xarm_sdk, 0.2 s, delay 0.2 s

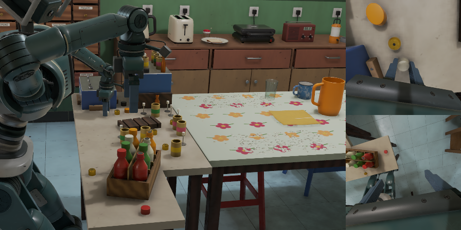R 306 -371 429, 0 0 -100, 0 -100 0, 110. L 317 652 16, -2 0 -100, -32 -95 0, 30. Base. Camera 157 -1558 838, 20 91 -35, 98 -20 5
right.set_servo_cartesian([305.7, -370.7, 428.6, -180.0, 0.0, 0.0])
right.set_gripper_position(850)
left.set_servo_cartesian([317.2, 651.6, 15.9, 179.8, 1.0, -18.9])
left.set_gripper_position(229)
base.move(0.0, 0.0, 0.0)

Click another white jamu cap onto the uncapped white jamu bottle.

right.set_servo_cartesian([305.9, -370.9, 428.7, -180.0, 0.0, 0.0])
left.set_servo_cartesian([317.0, 651.7, 27.4, 179.7, 1.0, -18.9])
left.set_gripper_position(11)
base.move(-0.1, 0.0, 0.0)
